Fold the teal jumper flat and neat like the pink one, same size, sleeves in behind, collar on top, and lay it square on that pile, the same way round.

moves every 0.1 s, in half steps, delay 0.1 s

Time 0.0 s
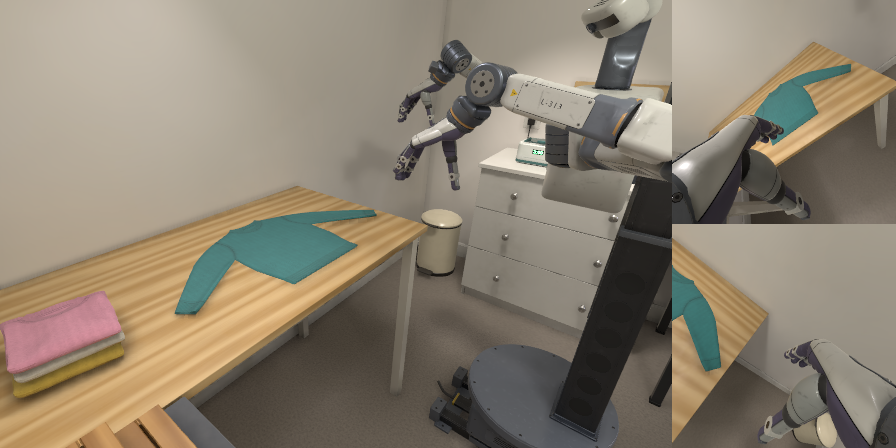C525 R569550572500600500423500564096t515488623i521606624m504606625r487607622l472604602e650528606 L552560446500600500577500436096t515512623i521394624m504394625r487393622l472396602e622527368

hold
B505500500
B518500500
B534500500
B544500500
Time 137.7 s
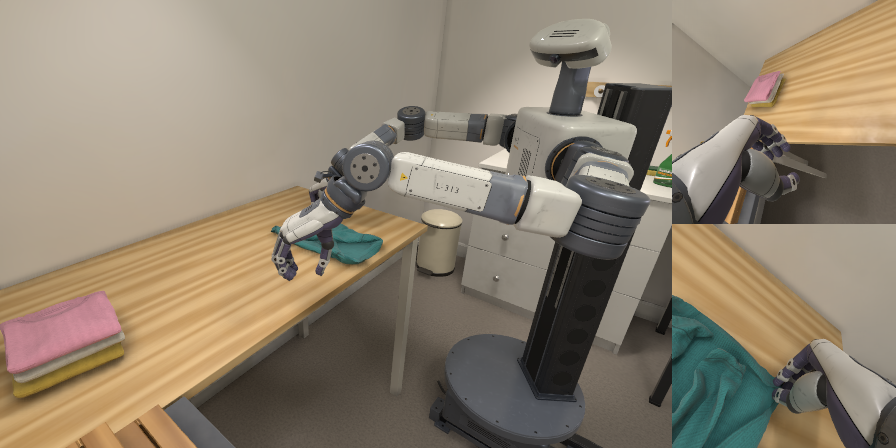C525 R488626554500600500427500568000t515535626i522551626m503549626r487548622l472550609e568556590 L489585397500600500600500490032t515477624i521430625m504430625r488429622l472427609e591549372

Rt503530488i498485494m501492496
Rt505540481i497481491m501490494
Rt505540480i497480490m501489494
Rt505540480
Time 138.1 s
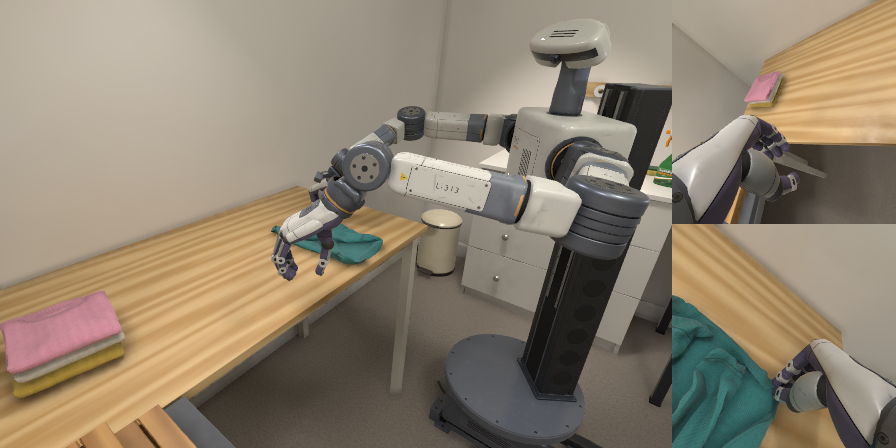C525 R488627554500600500427500568000t515538625i522550626m503547625r487547622l472549609e568556590 L489585397500600500600500490032t515477624i521430625m504430625r488429622l472427609e591549372

Ri496479490m502490495
hold
R499508503
Ri496478489
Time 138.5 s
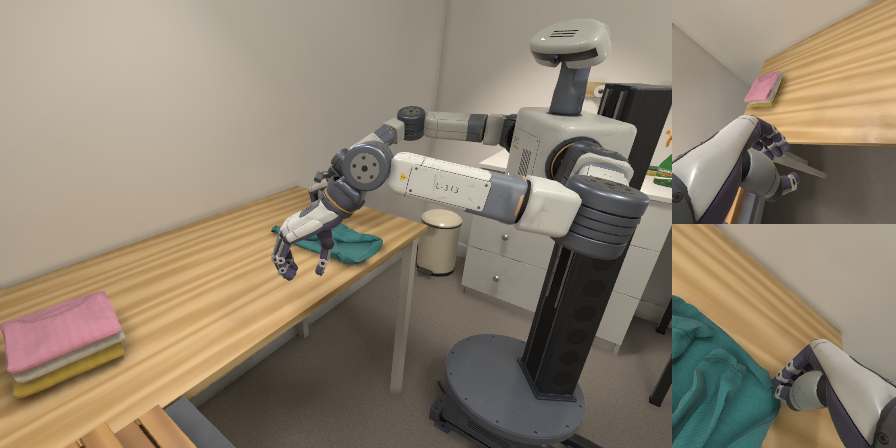C525 R488627554500600500427500568000t516539625i522551626m504546625r487547622l472549609e568556590 L489585397500600500600500490032t515477624i521430625m504430625r488429622l472427609e591549372

hold
hold
R499506503
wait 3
R499500503503500498500
R498492501507500496500
R494484499508498494500
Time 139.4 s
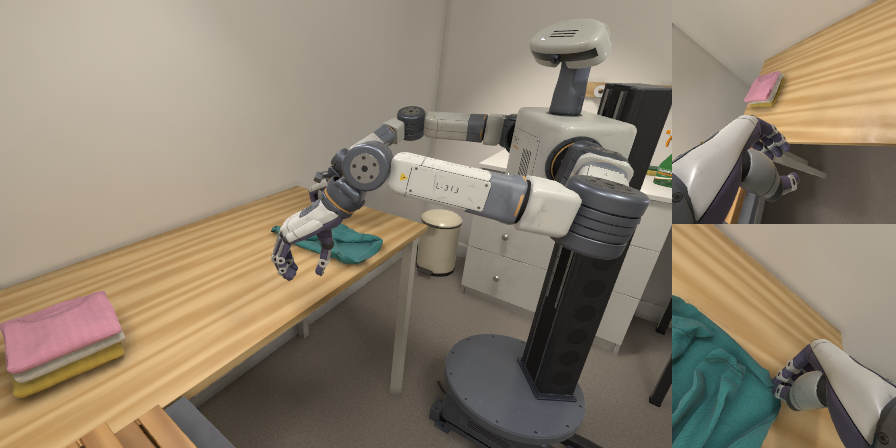C525 R488626554501600501427500568000t516539625i522551626m504546625r487547622l472549609e567555589 L489585397500600500600500490032t515477624i521430625m504430625r488429622l472427609e591549372

R492476496509498492500t504538480
R491474494513498487500
R488476489518496483500
R485480484521496481500
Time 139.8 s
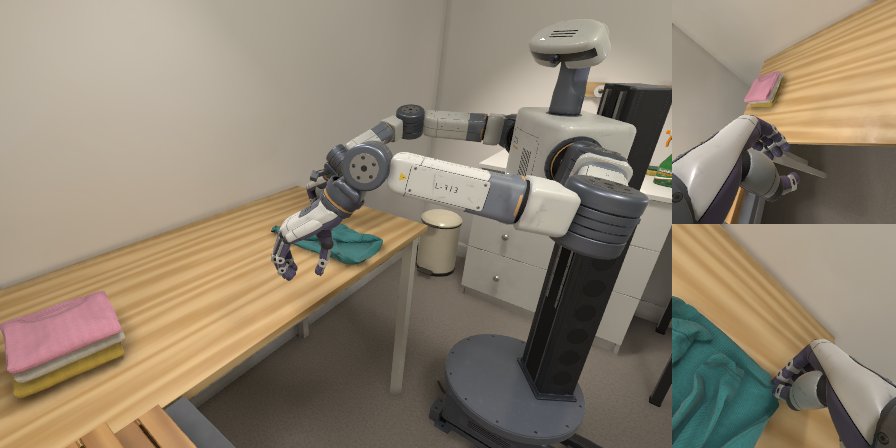C525 R487621554509599510426500567000t516539625i522552626m504546625r487547622l472549609e565553581 L489585397500600500600500490032t515477624i521430625m504430625r488429622l472427609e591549372

R481482482524496479500
R478486478526496478500
R477494477527496480500
R477502477526496481500
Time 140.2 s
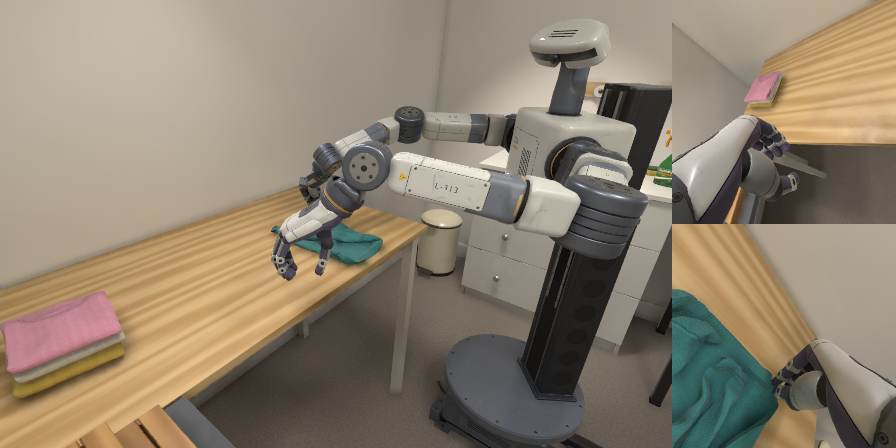C525 R483618550524593528424500565000t516540625i522552626m504546625r487547622l472549609e561556560 L489585397500600500600500490032t515477624i521430625m504430625r488429622l472427609e591549373

R480508480521496484500
R488506489513498491500e522556370
R498502497508498497500e520538415
hold
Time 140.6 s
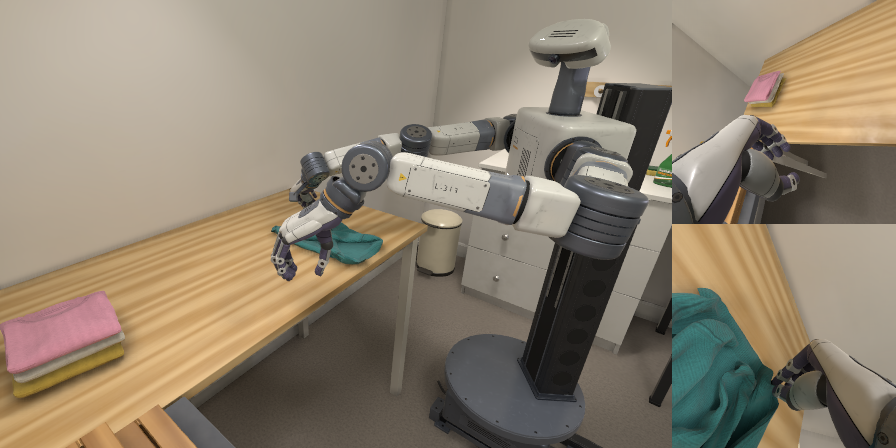C525 R480618547532586540422500563000t516540625i522552626m504546625r487547622l472549609e564566534 L489585397500600500600500490032t515477624i521430625m504430625r488429622l472427609e591549373

hold
hold
hold
hold
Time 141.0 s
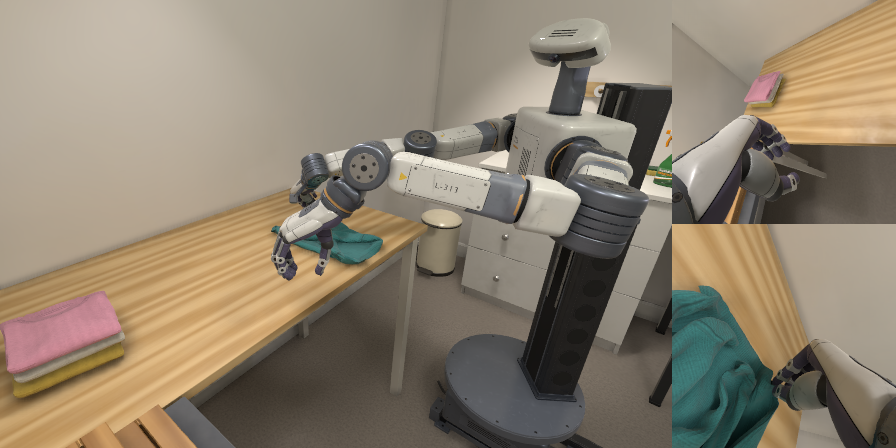C525 R480619547532586541422499563000t516540625i522552626m504546625r487547622l472549609e564566533 L489585397500600500600500490032t515477624i521430625m504430625r488429622l472427609e591549372

hold
R495498496503498505500e491490530
R493498493507494510500e482478560
R493498490512490514500e486478562
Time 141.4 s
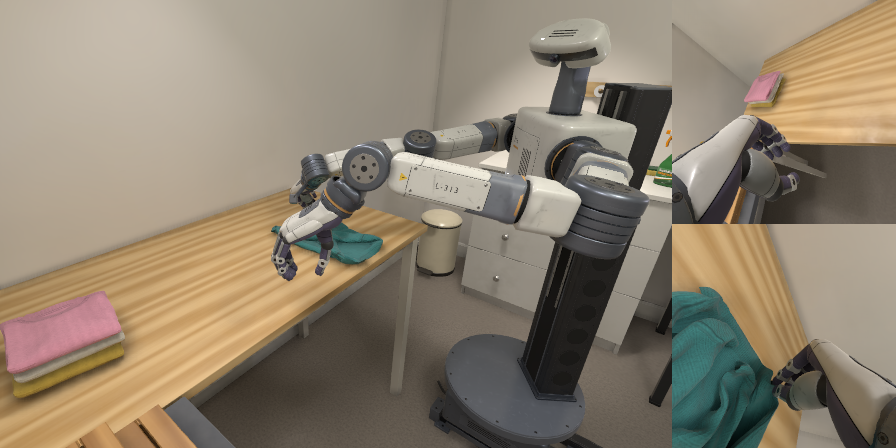C525 R479618547529586543421496561000t516540625i522552626m504546625r487547622l472549609e563564540 L489585397500600500600500490032t515477624i521430625m504430625r488429622l472427609e591549372

R492500488514488517500e492492542
R491504487515488519500e496506519
R488508486515490516500e501516502 Le497500499
R491516489513492513500e502524489
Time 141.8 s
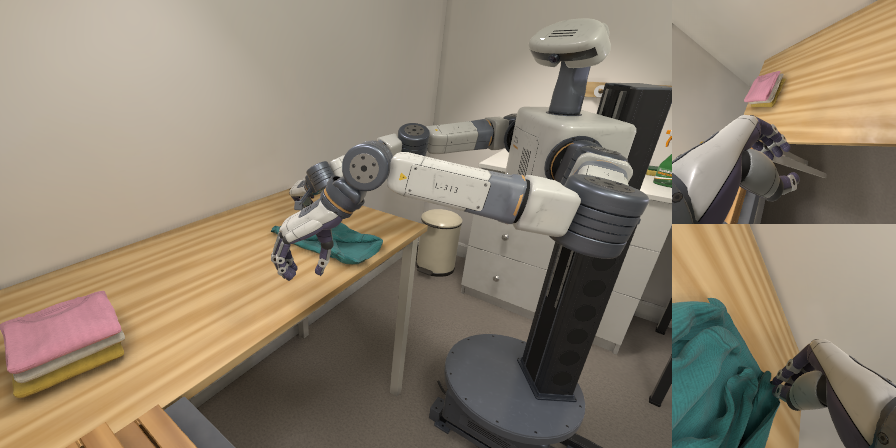C525 R477618544514583553418480553000t516540625i522552626m504546625r487547622l472549609e562564545 L489585397500600500600500490032t515477624i521430625m504430625r488429622l472427609e591548372

R492522491513494508500e505532482
R493518493510496508500
R496518493509496506500
R499508498
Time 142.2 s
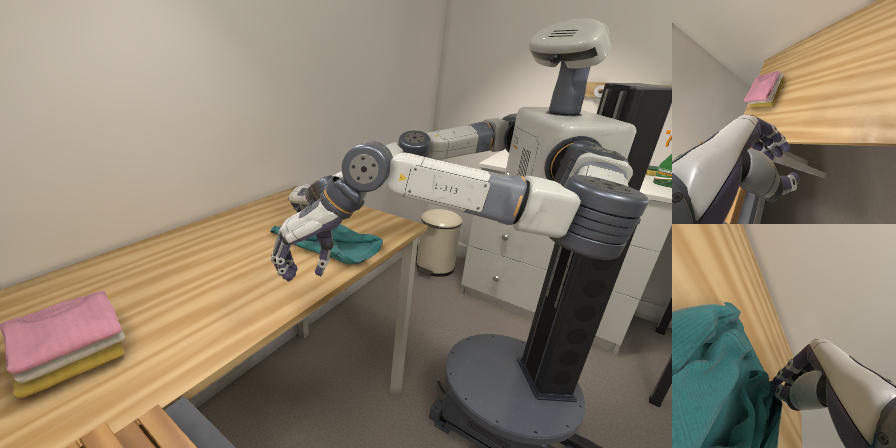C525 R475622543506579561418470548000t516540625i522552626m504546625r487547622l472549609e563569541 L489585397500600500600500490032t515477624i521430625m504430625r488429622l472427609e591549372

hold
hold
hold
hold
hold
